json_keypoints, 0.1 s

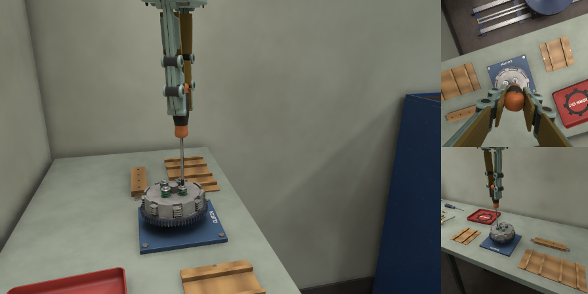R 773 -15 272, 0 0 -100, -24 97 0, 31. Base. Camera 429 524 395, 42 -85 -32, -90 -44 0
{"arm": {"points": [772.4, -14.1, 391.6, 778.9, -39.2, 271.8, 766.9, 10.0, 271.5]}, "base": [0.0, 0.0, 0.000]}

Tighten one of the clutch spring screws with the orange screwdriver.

{"arm": {"points": [772.8, -15.1, 397.6, 781.3, -34.6, 277.7, 765.4, 3.5, 277.5]}}
